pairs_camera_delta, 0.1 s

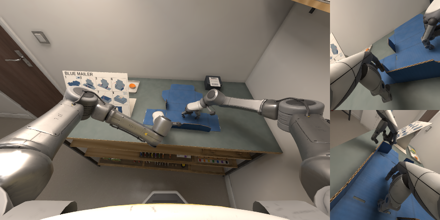R 173 53 845, 1 64 77, -98 -15 13, 42, tips 12 11 131, 16 91 131, 7 47 80, -11 44 71. L -30 86 790, -3 53 85, 27 82 -50, 27, tips 15 -21 123, 17 -81 123, 7 -47 80, -11 -44 71. Base. Head 0 50. Camera 701, 0 -64 -77

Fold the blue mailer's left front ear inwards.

R: position x=+1 y=+12 z=+11 rotation rx=-0.2 ry=-0.2 rz=-0.4 grip=+1 thumb thumb_x=+0 thumb_y=+0 thumb_z=+0 index index_x=+1 index_y=+1 index_z=+1 middle middle_x=+0 middle_y=+0 middle_z=+0 ring ring_x=+0 ring_y=-1 ring_z=-1 | L: position x=+25 y=-11 z=+2 rotation rx=-4.3 ry=+0.4 rz=-0.9 grip=+1 thumb thumb_x=+0 thumb_y=-1 thumb_z=+0 index index_x=+0 index_y=+0 index_z=+0 middle middle_x=+0 middle_y=+0 middle_z=+0 ring ring_x=+0 ring_y=+0 ring_z=-1 | base forward=+0 left=+0 turn_left=+0.0
